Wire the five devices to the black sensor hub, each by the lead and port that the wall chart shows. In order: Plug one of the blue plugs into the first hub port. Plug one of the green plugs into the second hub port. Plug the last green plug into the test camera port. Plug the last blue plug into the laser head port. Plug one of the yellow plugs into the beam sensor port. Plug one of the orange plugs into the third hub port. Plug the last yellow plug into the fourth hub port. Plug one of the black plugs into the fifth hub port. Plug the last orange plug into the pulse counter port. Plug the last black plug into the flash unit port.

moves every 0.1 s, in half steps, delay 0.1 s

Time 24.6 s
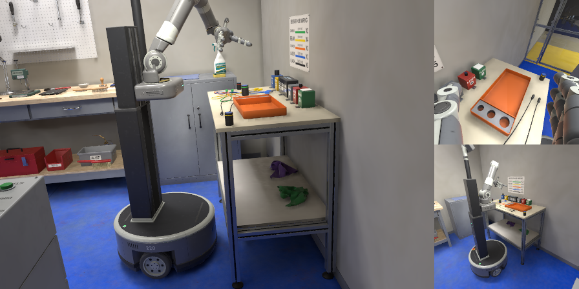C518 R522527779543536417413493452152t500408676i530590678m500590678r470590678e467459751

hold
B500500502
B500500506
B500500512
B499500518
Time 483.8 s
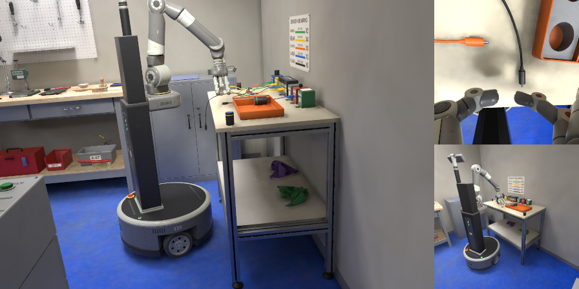C518 R497597778502599485509485401023t500475658i530623659m500522660r470625657e419467786

hold
hold
R510510488500504500500
R519520474500508500500
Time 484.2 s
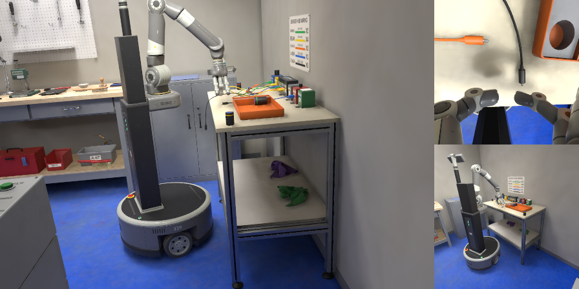C518 R497598778502599485508485401023t500475658i530623659m500522660r470625657e419467786

R524526467500510500500
R522528468500512500500
R519528474500512500500
R515528481500510500500e534512469
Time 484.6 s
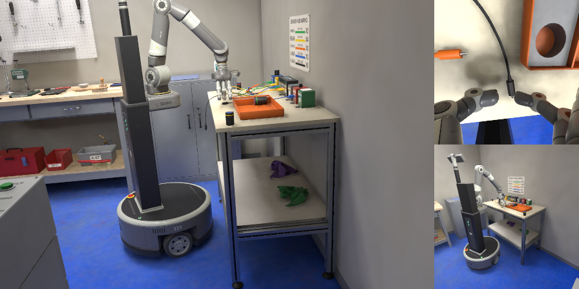C518 R502604771500599486500486401023t500475658i530623659m500522660r470625657e428469779

R509522489499508499500
R503518494499506499500
R501514499
R500508500
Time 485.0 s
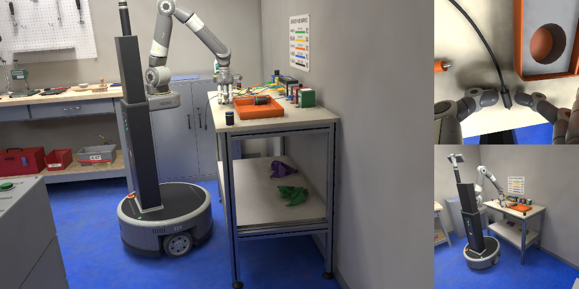C518 R504609769499599485494485401023t500476657i530623659m500522660r470625657e434471774

R499506499t500500501
hold
hold
R500504497499500501500t500502502i500502498m500496500
Rt500503501m500495500
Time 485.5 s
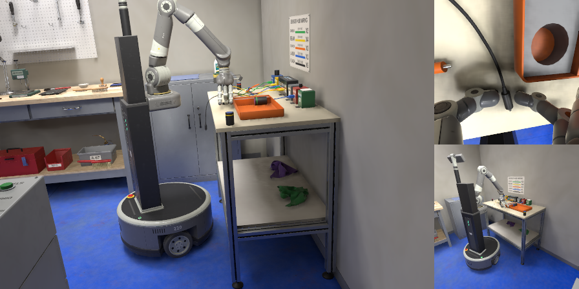C518 R504609769500599486494486401022t500477657i530623659m500522660r470625657e435471774

Rt500503501m500495500
Rt500503501i500502498m500495500
Rm500495500
Rt500502501m500495500
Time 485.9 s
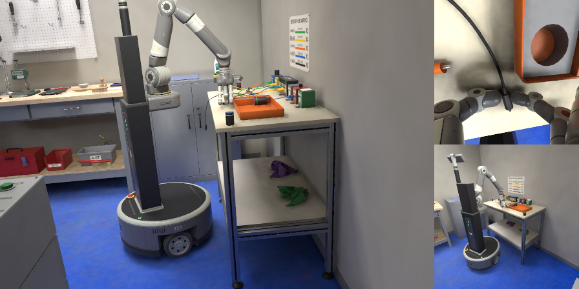C518 R504609769499599485495485401013t500480657i530622659m500517660r470625657e435471774

Rt500501500i500502498m500495497r500499501
Rt500507496i500499501m500484490r500496503
Rt500514491i500496503m500475482r500492506
Rt500515491i500493506m500475483r500493506
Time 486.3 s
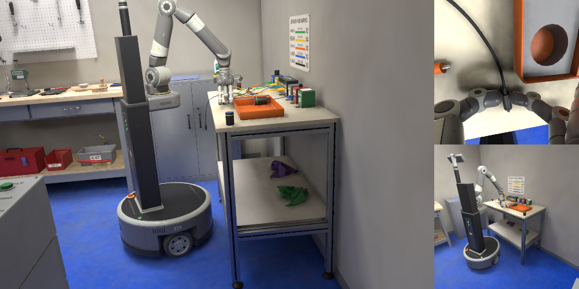C518 R504609768499599485494485401008t500482656i530621660m500513659r470623658e435471774

Rt500517491i500492506m500474483r500492506
Ri500492506r500492506
Ri500492505r500492506
Ri500493504m500473482r500492505
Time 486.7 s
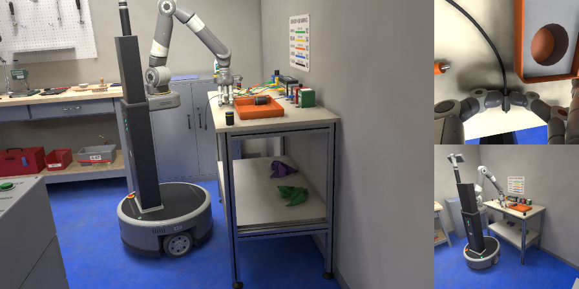C518 R504609768499599485495485401006t500483656i530612667m500512659r470613666e435471774

Ri500495503r500492505
Ri500493504r500493504
Ri500493504r500493504
hold
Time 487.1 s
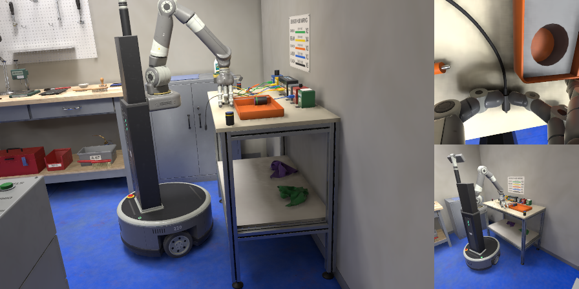C518 R504609768499599485495485401006t500483656i530604672m500512659r470604672e435471774

hold
hold
Ri500514491r500514491
Ri500517489r500517489
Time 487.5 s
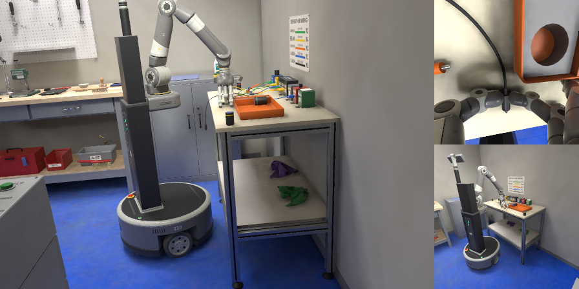C518 R504609768499599485495485401006t500483656i530600675m500512659r470600674e435471774

Ri500517489r500517489
Ri500516487r500516487
hold
hold
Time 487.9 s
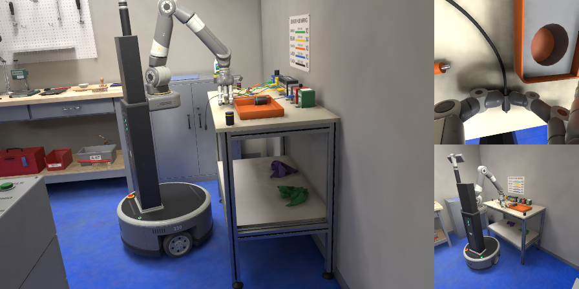C518 R504609768499599485495485401006t500483656i530621660m500512659r470621660e435471774

Ri500506494r500506494
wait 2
R499494499
R499486499
R501472499
R503460497
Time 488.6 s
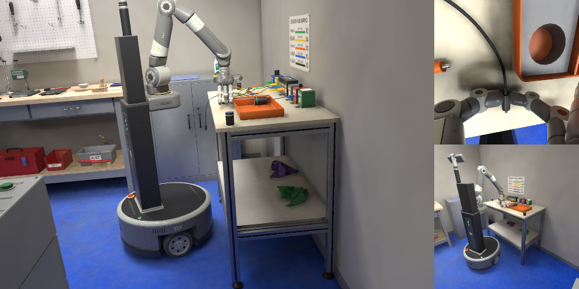C518 R504608768499599485495485401006t500483656i530622660m500512659r470622659e434471774

R506448492500496500500
R512442489500488500500
R525444483500466500500
R536452477500442500500
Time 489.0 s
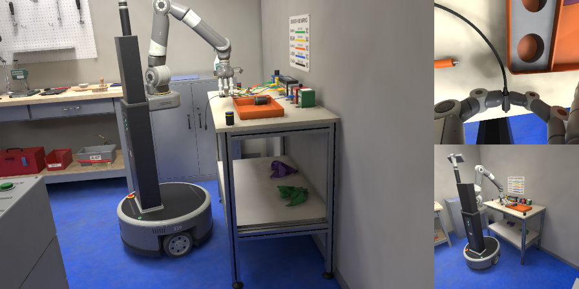C518 R506597767500599485499485401006t500483656i530622659m500512659r470622659e427468779

R542466478500428500500
R545478481501422499500
R546484485500418497500
R546488488499416496500
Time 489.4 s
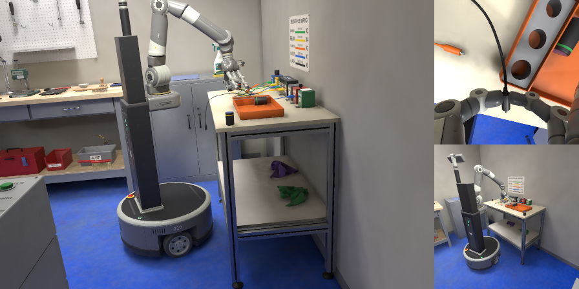C518 R515588762508599488548485414006t500483656i530622659m500512659r470622659e426468778

R548492491498416491500e508504476
R550494492496418487500e507504472
R547494495498422486500
R544496500499426484500
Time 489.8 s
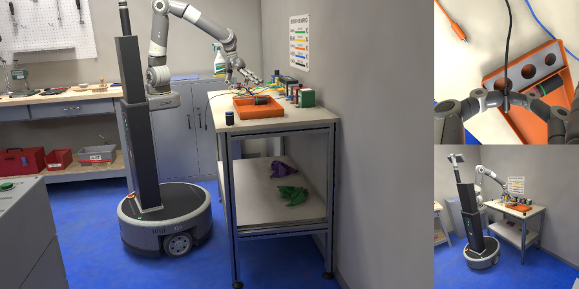C518 R526586760520598495590480461006t500483656i530622659m500512659r470622659e428469773

R542498502502428482500
R544498503504428480500
R544500506506430480500e512524421
R543500512511430482500e517536400
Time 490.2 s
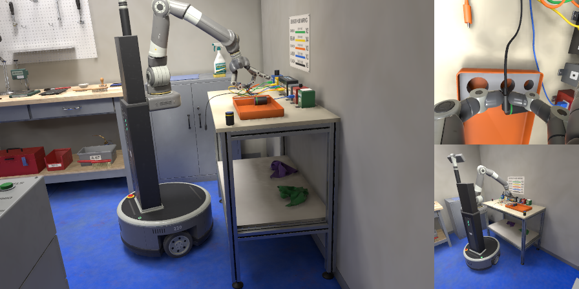C518 R536586761531595510594468515006t500483656i530622659m500512659r470622659e430471764

R545500516512430483500e527550391
R549500520513430485500e541562394
R551502523515430486500e563566420
R554506529516430491500e584566452
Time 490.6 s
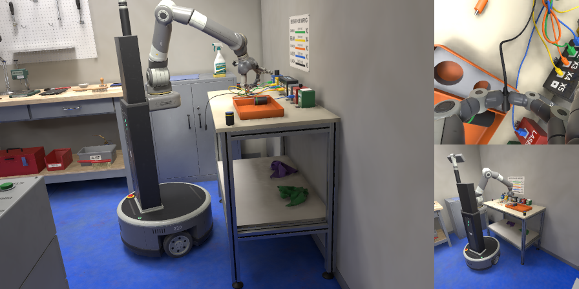C518 R546585765530589535568455558006t500483656i530622659m500512659r470622659e436482742

R558510536514430492500e602578463
R559516541512434495500
R556522540507444499500
R551524543503458500500
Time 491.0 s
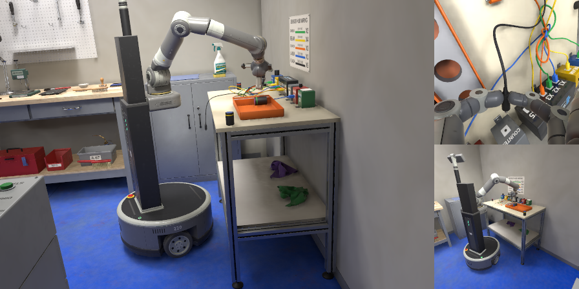C518 R558587773510583555527444578006t500483656i530622659m500512659r470622659e458499733

R544524541501472499500
R538522535500482500500
R537524531500490500500
R541526533
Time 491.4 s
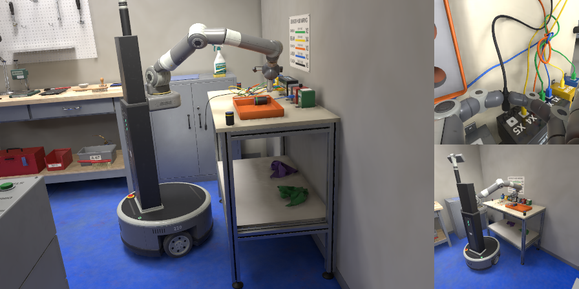C518 R568592782495582557507443582006t500483656i530622659m500512659r470622659e476514737

R545526532
R547526527
R538522517
R525514509
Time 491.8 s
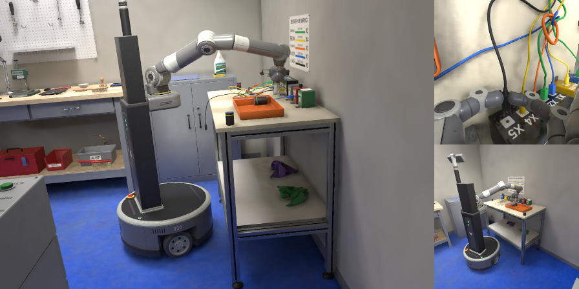C518 R578598788494582557506443582006t500483656i530622659m500512659r470622659e485523743

R515508505
R510504502
R504502502
hold
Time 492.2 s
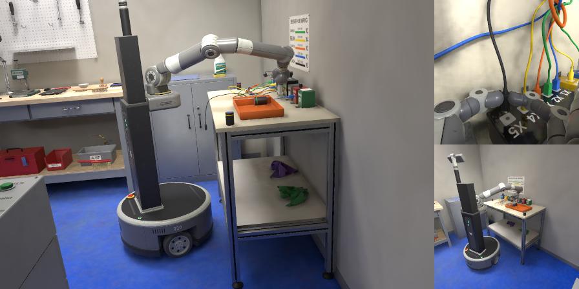C518 R582601790494582557506443582006t500483656i530622659m500512659r470622659e489527746

R500498500499500499500
R500498500
hold
hold
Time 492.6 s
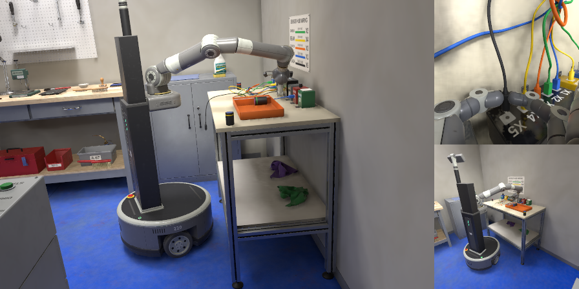C518 R582601790495582557506443582006t500483656i530622659m500512659r470622659e489527746

R503498500501500499500
R508498500502500496500
R510498499
R508500500
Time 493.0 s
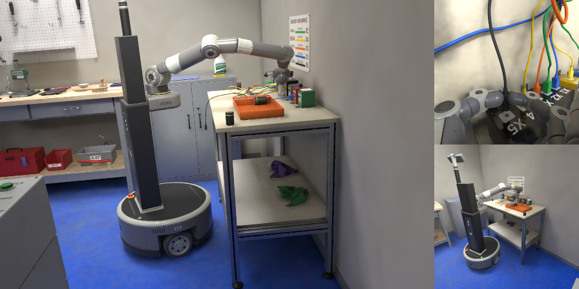C518 R584600790496582557505443582006t500483656i530622659m500512659r470622659e489527746

R507500502
R507500502
R508498500
R508498500
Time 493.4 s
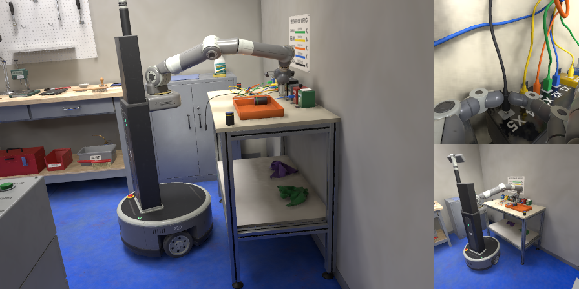C518 R585600790496582558505443582006t500483656i530622659m500512659r470622659e490529747

R508500500
R510500499
R513500499
R513500499
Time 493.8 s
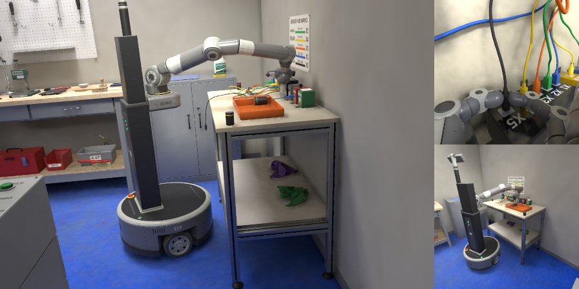C518 R586600790496582558505443582006t500483656i530622659m500512659r470622659e491530749

R513500499
R513500499
R511502500
R510500499
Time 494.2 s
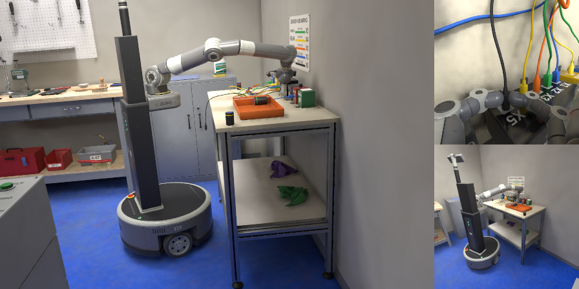C518 R588600790496582558505443582006t500483656i530622659m500512659r470622659e492532750

hold
hold
R504500499t500512493i500505496m500479487r500504496
R501500499500500500500t500504498i500502498m500492496r500502499
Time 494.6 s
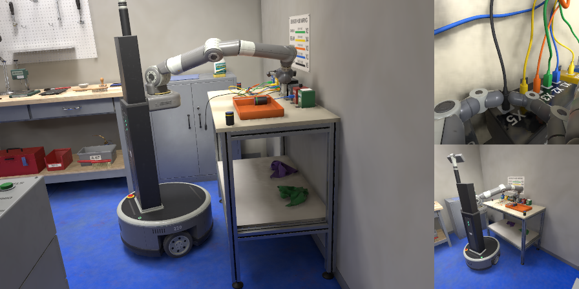C518 R588600790496582558505443582006t500483656i530622659m500512659r470622659e493532750

R500500500t500499500i500499500m500501500r500501500
Rt500498500i500498502m500502500
R502494496t500497500m500503500
R500486492t500496500m500503500
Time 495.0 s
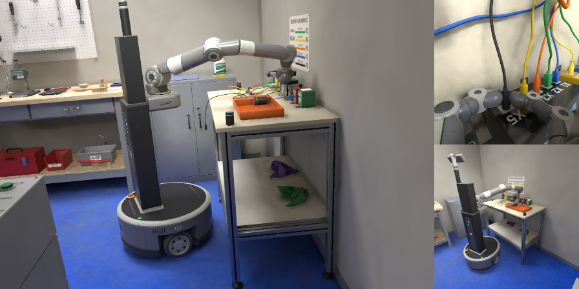C518 R588600790496582558505443582010t500481657i530623658m500514660r470623659e492531750

R499474487t500494500i500501500m500507500r500502499
R496466484t500496501i500501499r500502498
R492462483t500498501i500502498r500502498
R487458482499502501500r500502498
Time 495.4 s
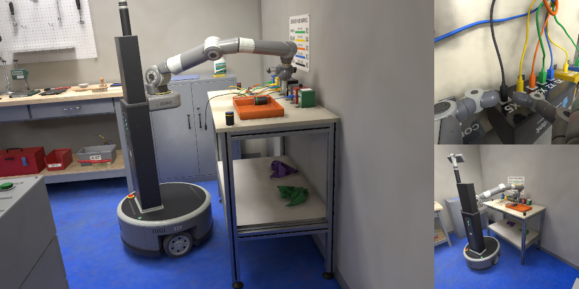C518 R587594787496582558505443582021t500476657i530622660m500521660r470623658e492530750

R474448486494506503500i500503497
R461442493490510504500i500504497
R445440502486516505500e438410486
R433446513481522506500i500502498e424402488
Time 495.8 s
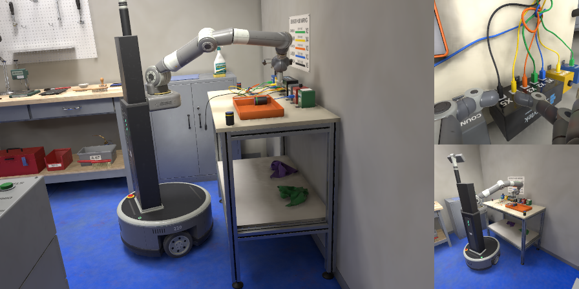C518 R581583785498585553511448584022t500476658i530623658m500522660r470624657e485519748

R424452518479524506500i500501499
R419464521479526506500
R417474522476530506500
R414482522474532505500
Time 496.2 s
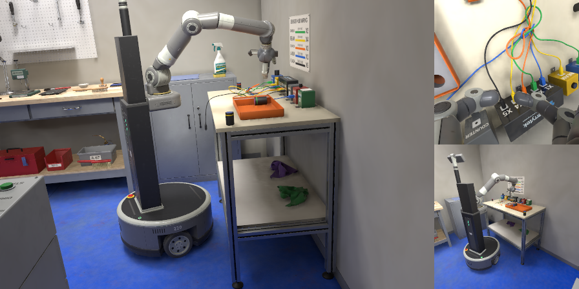C518 R564574788504592538531463587022t500476658i530625657m500522660r470625657e467496749

R413490523476532503500
R410494523477534502500
R409494522476534500500
R410494523475534499500
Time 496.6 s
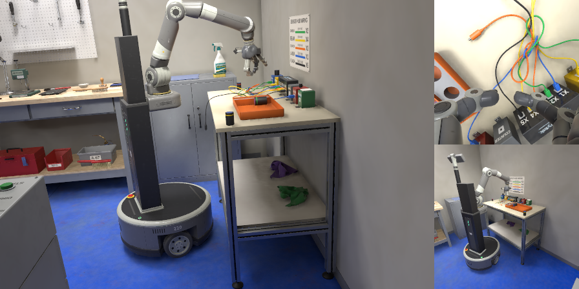C518 R544572793511598518554479581022t500476658i530625657m500522660r470625657e446477763

R410494523478534496500
R407492523479532495500
R406490522482526495500
R413492515487518498500
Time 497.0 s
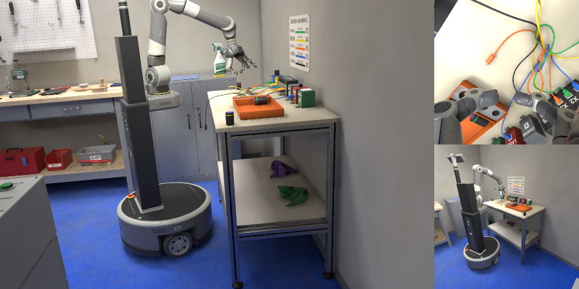C518 R523570797517598498573489567022t500476658i530625657m500522660r470625657e423468783

R425496507493510501500
R445498502
R463498501
R483500499
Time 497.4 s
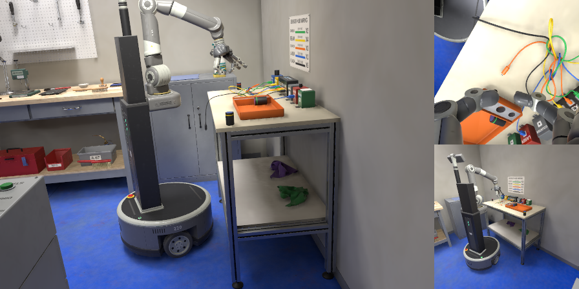C518 R508569798518598492577491563022t500476658i530625657m500522660r470625657e404467798

R496500498e497502508
R500500500e501500507
hold
hold
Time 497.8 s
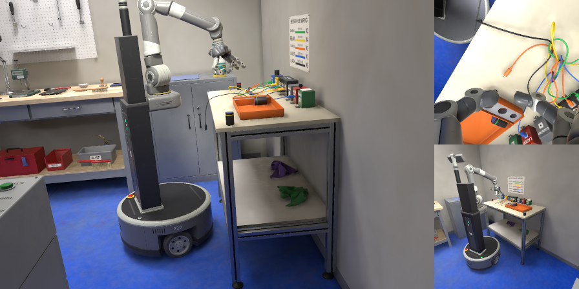C518 R507569798518598492577491563022t500476658i530625657m500522660r470625657e402468800

hold
B500500497
B500500492
B500500485
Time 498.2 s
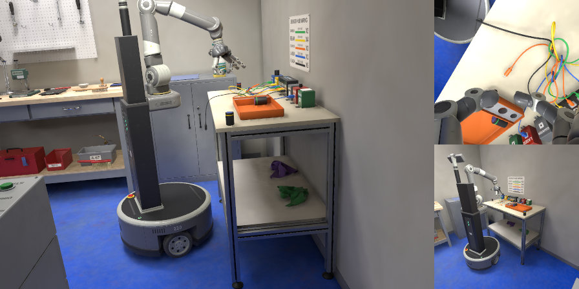C518 R507569798517598492578491563022t500476658i530625657m500522660r470625657e402467800

B500500479
B500500474
B500500469
R500500497 B500500464
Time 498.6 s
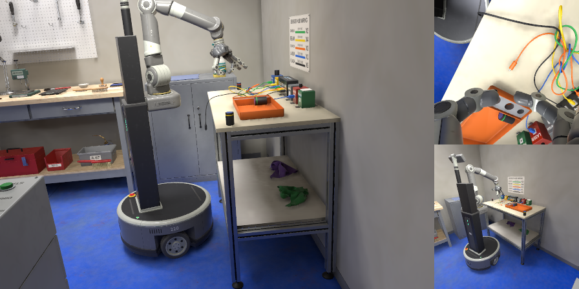C518 R508569790517598491582491557022t500476658i530625657m500522660r470625657e403467800

B500500459
B500500454
B500500450
B500500445
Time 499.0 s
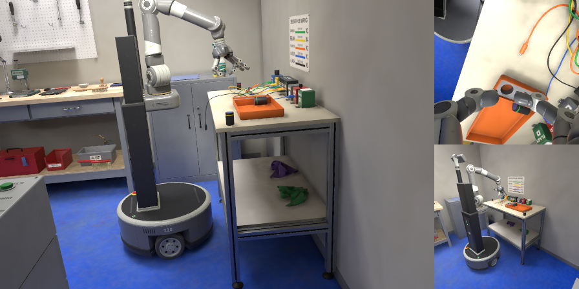C518 R508569774515598489589492546022t500476658i530625657m500522660r470625657e406467798

B500500441
B500500437
B500500434
B500500431
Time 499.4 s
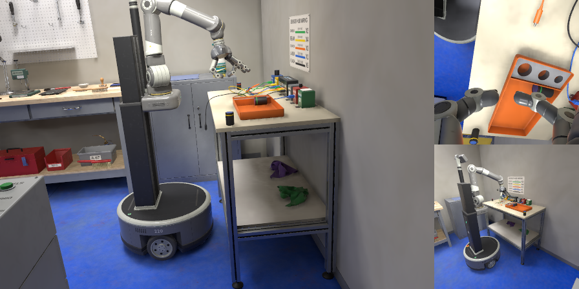C518 R505569753513598486596492528022t500476658i530625657m500522660r470625657e409467796

B500500427
R499500499500502500500 B500500424
B499500423
R500500500 B499500421
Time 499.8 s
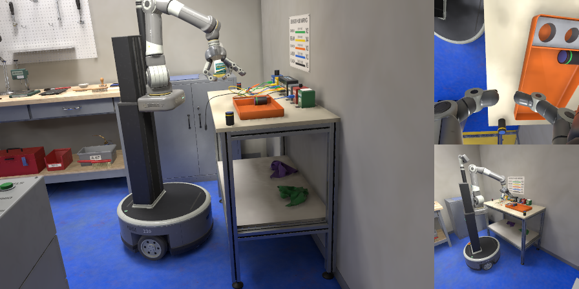C518 R496569728509598483600492505022t500476658i530625657m500522660r470625657e412467792

R500500500 B500500419
B500500417
B500500417
B500500416
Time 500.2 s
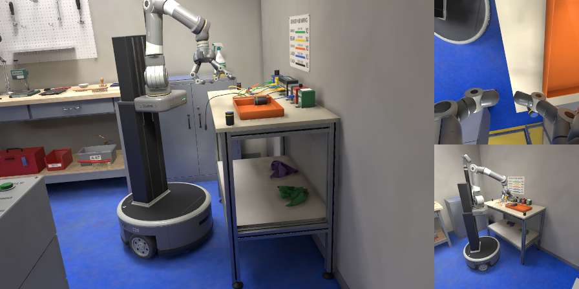C518 R479569704505598482598492479022t500476658i530625657m500522660r470625657e414467787

B500500416
B500500417
B500500418
B500500419
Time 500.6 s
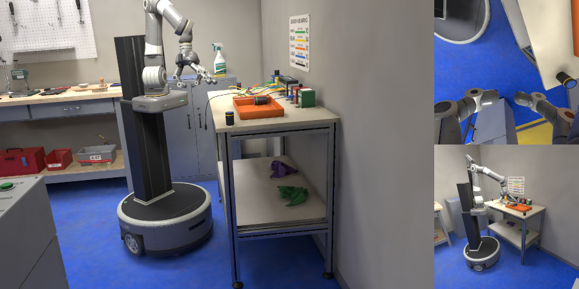C518 R457569685500598481589492455022t500476658i530625657m500522660r470625657e415467782

B500500420
B500500422
B500500424
B500500427
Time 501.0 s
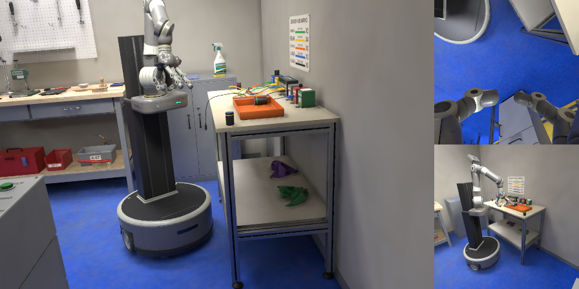C518 R431569673495598482575492435022t500476658i530625657m500522660r470625657e415467777

B500500431
B500500433
B500500437
B500500441
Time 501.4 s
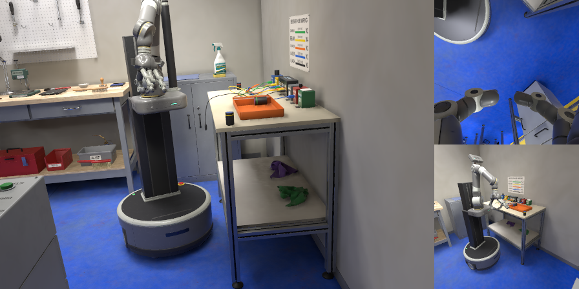C518 R407569667491598483559492420022t500476658i530625657m500522660r470625657e413467772

B499500445
B499500449
B500500454
R501500499 B500500459
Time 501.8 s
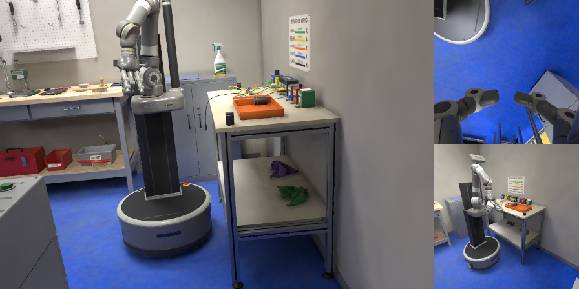C518 R388569667489598485545491411022t500476658i530625657m500522660r470625657e412467769

B500500464
B500500469
R501500501 B500500474
B500500480
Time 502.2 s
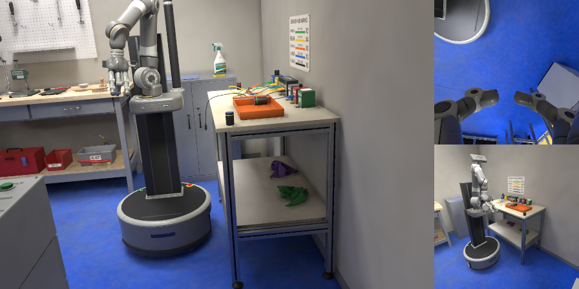C518 R376569668487598486536492407022t500476658i530625657m500522660r470625657e410467767

B500500486
R501500499500498500500 B500500491
B501500496
B507500500
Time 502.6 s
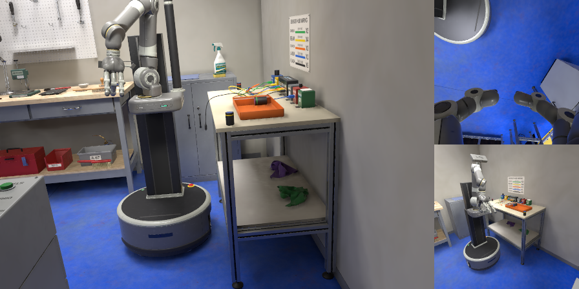C518 R372569669487598486533491406022t500476658i530625657m500522660r470625657e409467767

B519500501
B532500501
B543500502
B552500502
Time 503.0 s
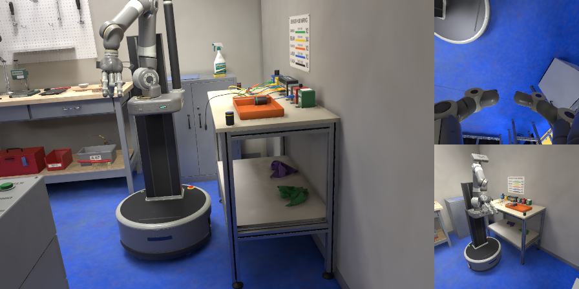C518 R372569658487598486533491406022t500476658i530625657m500522660r470625657e410467759

B557500501
B560500501
B560500501
B556500501
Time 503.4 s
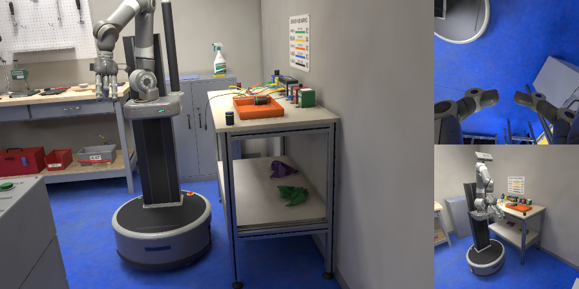C518 R373569633487598486533491406022t500476658i530625657m500522660r470625657e410467734

B550500501
B541500500
B529500500
R500498503 B516500500
